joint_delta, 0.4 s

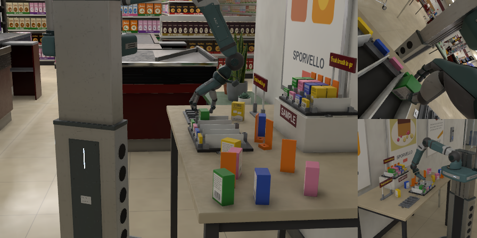R joints 78 67 86 66 163, 136 -393 936, 16 9 -98, -42 91 2, 44, tips 14 17 124, 21 76 125, 4 77 125. Torso joints 859. Base. Camera -1624 -890 1348, 92 32 -24, 33 -95 1

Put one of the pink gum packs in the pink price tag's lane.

R533420550461338501t499500500i500501500m500500500 B500500500
